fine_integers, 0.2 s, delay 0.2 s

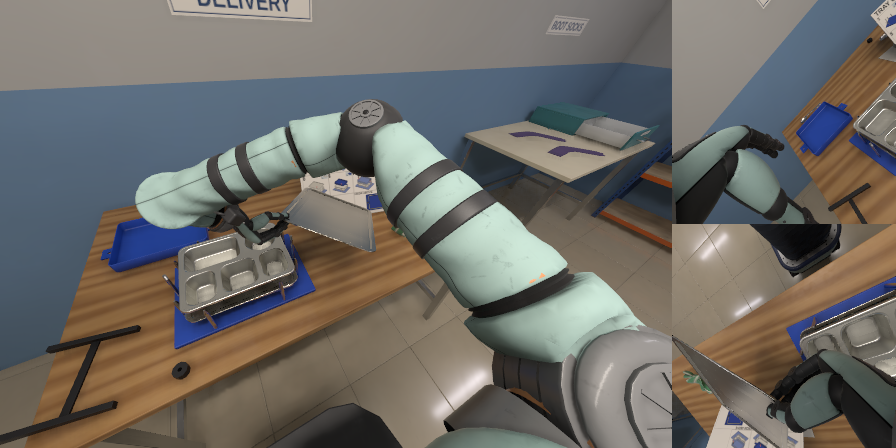R 491 -122 288, 26 -96 -13, -3 12 -99, 0, tips 12 31 104, 18 42 103, 3 44 103. L 466 308 470, 0 0 -100, -100 0 0, 81, tips 13 10 103, 18 -89 104, 3 -90 105. Base. Head -27 37. Camera 127 -44 613, 64 -36 -68, -45 -89 5
49079,-12190,28784,-2927,22146,-19460,0,1237,3112,10382,1805,4195,10349,309,4403,10345,46616,30788,47001,-22222,22195,37,8060,1270,1035,10331,1781,-8905,10425,346,-8955,10524,0,0,0,-4713,6469

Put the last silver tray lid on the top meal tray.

49108,-11628,28868,-2923,22035,-19580,0,1697,6400,8488,1583,2798,9647,363,3839,10089,46642,31438,46827,-22250,22230,-43,8060,1270,1035,10330,1781,-8905,10425,346,-8955,10524,2,81,18,-4707,6469
